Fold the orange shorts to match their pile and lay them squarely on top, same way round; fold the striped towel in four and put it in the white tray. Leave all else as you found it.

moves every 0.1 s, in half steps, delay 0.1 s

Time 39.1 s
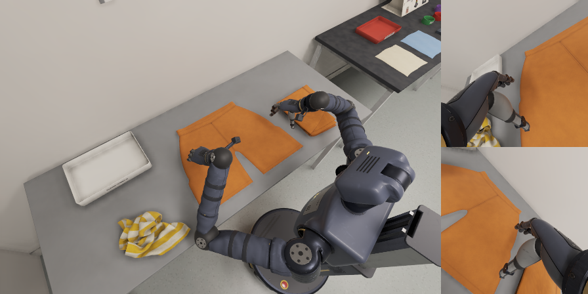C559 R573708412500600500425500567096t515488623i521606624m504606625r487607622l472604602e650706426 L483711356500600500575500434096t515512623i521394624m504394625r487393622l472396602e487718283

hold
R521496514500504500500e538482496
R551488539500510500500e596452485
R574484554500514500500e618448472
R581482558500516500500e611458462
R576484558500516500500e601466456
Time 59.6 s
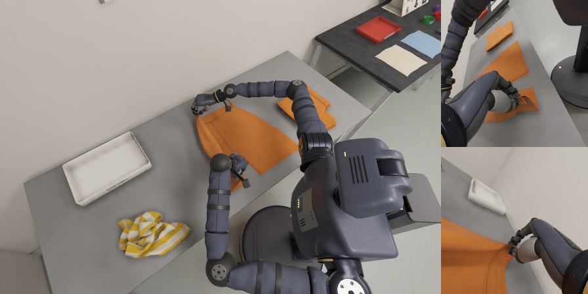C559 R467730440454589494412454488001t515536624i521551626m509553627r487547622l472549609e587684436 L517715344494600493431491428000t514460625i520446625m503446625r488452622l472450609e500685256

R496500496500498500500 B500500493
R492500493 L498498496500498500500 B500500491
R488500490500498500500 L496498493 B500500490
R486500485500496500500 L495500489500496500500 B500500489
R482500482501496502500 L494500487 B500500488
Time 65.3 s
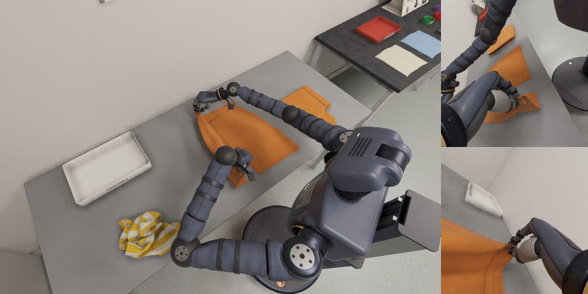C559 R470726443448585493416447488001t515536624i521551626m509553627r487547622l472549609e587710421 L523707348494600493431491429000t514460625i520446625m503446625r488452622l472450609e473684270

R516484514499500512500 L529470526501502502500
R519486515499500512500 L530472525
R522486518497500513500 L533472526502502499500
R522486516497500513500 L536474527
R522490516497500513500 L537480529500502500500
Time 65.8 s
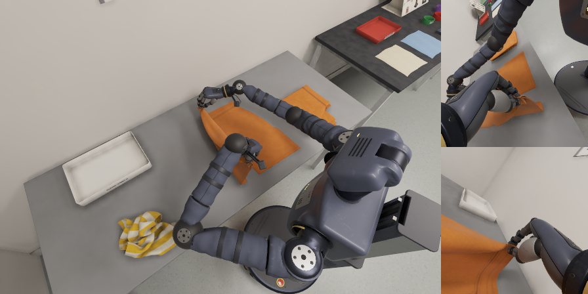C559 R475722447439579491422438489001t515536624i521551626m509553627r487547622l472549609e592713421 L532700356494600494429491430000t514460625i520446625m503446625r488452622l472450609e475679282

R522492518497500513500 L537484529500504500500
R523494520498500514500 L538488530
R523496520498502514500 L539494529502502499500
R522500518498502510500 L541502528504502498500
R522504518 L541510528505502497500
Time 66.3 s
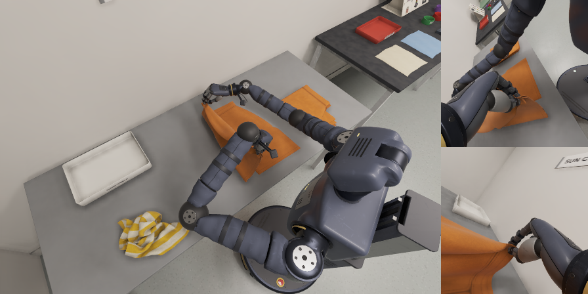C559 R481720452430571491430429491001t515536624i521551626m509553627r487547622l472549609e597717420 L542698364494600495428492431000t514460625i520446625m503446625r488452622l472450609e479676294

R525508519500500504500 L541518528504502496500e516502532
R525512519 L543524528504502496500e514510529
R525516519501502502500 L543530528504502496500
R524518517 L543536528504502496500
R526520516499502503500 L543540528504502496500
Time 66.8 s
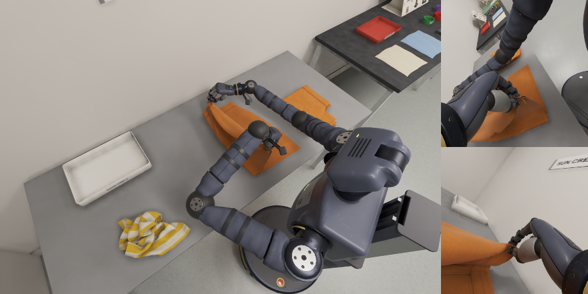C559 R488724457428569492431428492001t515536624i521551626m509553627r487547622l472549609e601720420 L554705372498600498426497433000t514460625i520446626m503446625r488452622l472450609e484680303

R526522516 L545540527504502496500
R524524517499502503500e514504497 L543542528504502496500
R524522517 L542542526504504496500
R523524515501502502500 L539540525
R523522515 L539536525505502497500
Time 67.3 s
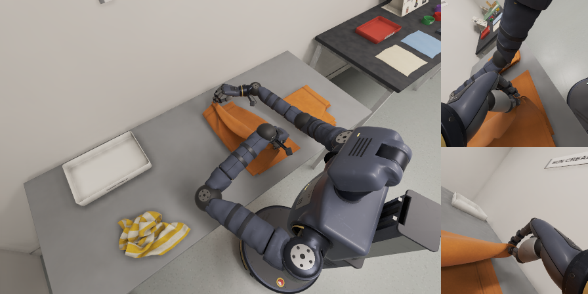C559 R495731462427568493433426493001t515536624i521551626m509554627r487547622l472549609e605722419 L567717380502600501424502435000t514460625i520446626m503446625r488452622l472450609e490687311

R522520516 L538534526504500496500e516508519
R522518516 L536534522504500496500e513494518
R521516514 L533532521504502496500e511484517
R520518512 L532532520504502496500e513488518
R517518512 L530530520504500496500e519502520
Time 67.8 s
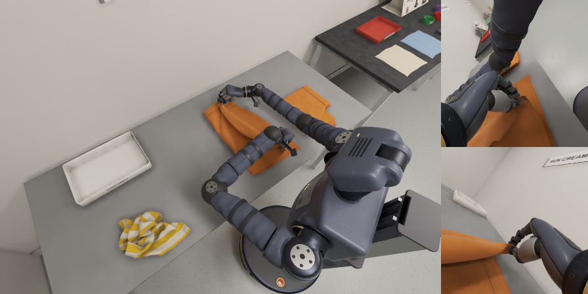C559 R500736466427568493433426493001t515536624i521551626m509554627r487547622l472549609e607723419 L576726386505600505424507436000t514460625i520446626m503446625r488452622l472450609e495686316

R515516512 L530530519504500496500e520516517
R514516511 L527528518
R514516511 L524528517503500496500
R514514511 L523526515504500496500e521536510
R513512507499500498500 L522524513e519536506
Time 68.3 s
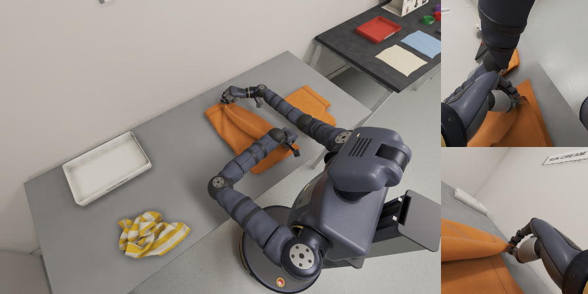C559 R505740469427567493433426493001t515536624i521551626m509554627r487547622l472549609e607724418 L583734391509599508424512436000t514460625i520446626m503446625r488452622l472450609e500693320

R511512508 L520522512503502496500
R510510506 L517518512
L510512506502500499500
R501502502
hold
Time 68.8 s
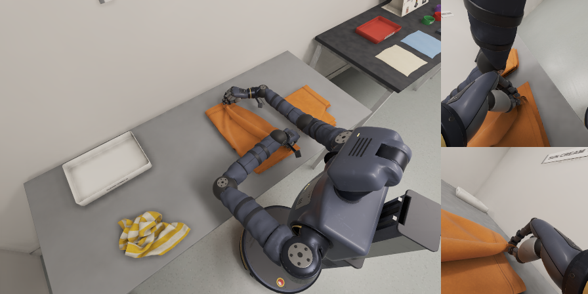C559 R507742470427568493432427494001t515536624i521551626m509554627r487547622l472549609e608724419 L587738394510599509424514437000t514460625i520446626m503446625r488452622l472450609e504697322

hold
hold
hold
R502502499502500499500 L503504501
R503506501 L507512501
R505508502501500497500 L511518504
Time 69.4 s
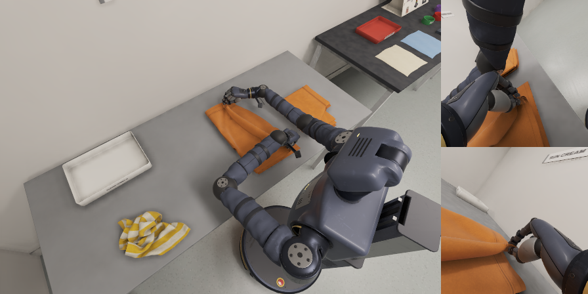C559 R507743470428569493432427493001t515536624i521551626m509554627r487547622l472549609e608724419 L588740394511599509424514437000t514460625i520446626m503446625r488452622l472450609e504697322

R505508502 L512518505
R505510502501500497500 L513520504
R503512501500500496500 L513522504
R504512503 L513522504
R504510503501500497500 L512520505e516526501
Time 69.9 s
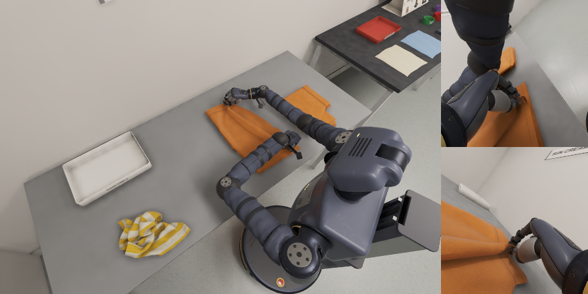C559 R508746471430571493429429493001t515536624i521551626m509554627r487547622l472549609e608724419 L591745396510599509424514437000t514460625i520446626m503446625r488452622l472450609e508700323

R503508501 L511518504e515528499
R503506501501500497500 L510514502e513524498
R503504501 Le508514498
L502502499
hold
